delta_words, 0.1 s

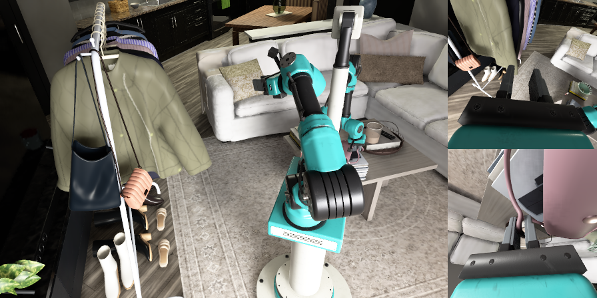R 762 1154 1618, 34 92 19, -84 21 50, 12. L 95 419 991, -65 27 71, 74 1 67, 29. Camera 1360, -4 56 82, 100 7 0

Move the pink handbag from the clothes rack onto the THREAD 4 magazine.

R open 6 L tipaway 0
